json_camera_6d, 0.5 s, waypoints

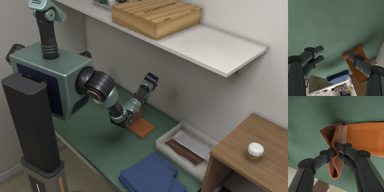R -35 37 1785, -32 56 76, 61 74 -28, 0, tips 0 -10 146, 12 5 147, -12 6 147. L -321 -52 1936, 35 91 23, 91 -39 14, 51, tips 0 34 145, 12 -33 147, -12 -34 147. Base. Camera 1243, 4 -81 -58
{"right": {"position": [-0.035, 0.037, 1.785], "rotation": [0.722, -0.376, 0.582, 0.611, 0.740, -0.281], "gripper": 0.000, "thumb": [0.000, -0.010, 0.146], "index": [0.012, 0.005, 0.147], "middle": [-0.012, 0.006, 0.147]}, "left": {"position": [-0.321, -0.052, 1.936], "rotation": [-0.214, -0.162, 0.963, 0.911, -0.389, 0.137], "gripper": 0.051, "thumb": [0.000, 0.034, 0.145], "index": [0.012, -0.033, 0.147], "middle": [-0.012, -0.034, 0.147]}, "base": [0.000, 0.000, 0.000]}

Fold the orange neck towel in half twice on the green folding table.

{"right": {"position": [-0.051, 0.017, 1.790], "rotation": [0.722, -0.375, 0.581, 0.620, 0.723, -0.304], "gripper": 0.000, "thumb": [0.000, 0.011, 0.136], "index": [0.012, -0.011, 0.139], "middle": [-0.012, -0.009, 0.140]}, "left": {"position": [-0.321, -0.052, 1.935], "rotation": [-0.214, -0.163, 0.963, 0.911, -0.390, 0.136], "gripper": 0.051, "thumb": [0.000, 0.034, 0.145], "index": [0.012, -0.033, 0.147], "middle": [-0.012, -0.034, 0.147]}, "base": [0.000, 0.000, 0.000]}
